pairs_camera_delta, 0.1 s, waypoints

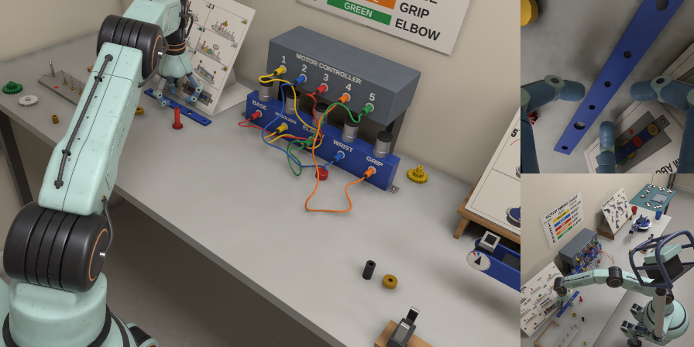R -234 -204 1336, -8 77 64, 61 -47 64, 50, tips 0 -33 134, 29 17 134, -28 16 134. Base. Camera 729, 8 -77 -64

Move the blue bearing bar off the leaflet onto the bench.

position x=-1 y=+12 z=+11 rotation rx=+0.0 ry=+0.1 rz=+0.0 grip=+1 thumb thumb_x=+0 thumb_y=+0 thumb_z=+0 index index_x=+0 index_y=+0 index_z=+0 middle middle_x=-1 middle_y=+0 middle_z=+0 | base forward=+0 left=+1 turn_left=+0.0
